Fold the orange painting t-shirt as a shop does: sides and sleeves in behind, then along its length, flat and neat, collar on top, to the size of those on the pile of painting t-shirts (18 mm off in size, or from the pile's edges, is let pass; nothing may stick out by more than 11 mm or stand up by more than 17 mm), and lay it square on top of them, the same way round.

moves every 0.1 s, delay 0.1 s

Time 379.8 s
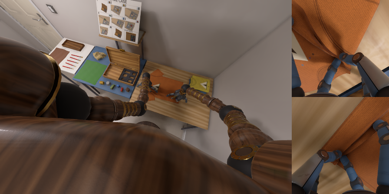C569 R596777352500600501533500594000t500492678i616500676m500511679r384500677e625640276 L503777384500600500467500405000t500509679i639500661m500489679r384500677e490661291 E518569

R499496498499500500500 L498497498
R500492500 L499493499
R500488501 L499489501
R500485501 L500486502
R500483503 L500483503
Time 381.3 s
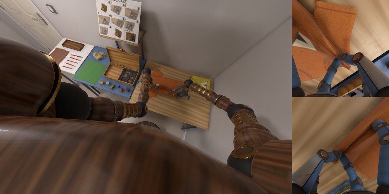C569 R597762355500600500533500594000t500492678i616500677m500511679r384500677e632634276 L504762387500600500467500405000t500509679i639500661m500489679r384500677e491661288 E518569

hold
hold
Ri508500496
Ri509500495
Ri509500495
Ri508500495
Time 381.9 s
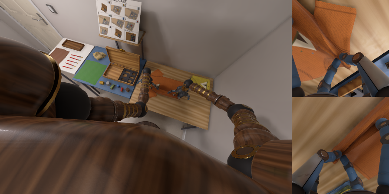C569 R597762355500600500533500594000t500492678i623500673m500511679r384500677e632634276 L504762387500600500467500405000t500509679i639500661m500489679r384500677e491661288 E518569

Ri508500495
Ri508500495
Ri507500495
Ri506500495
Ri506500495
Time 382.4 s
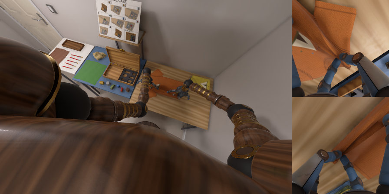C569 R597762355500600500533500594000t500492678i634500666m500511679r384500677e632634276 L504762387500600500467500405000t500509679i639500661m500489679r384500677e491661288 E518569

Ri506500495
hold
hold
R501495501 L499496501
R503490503 L500491504
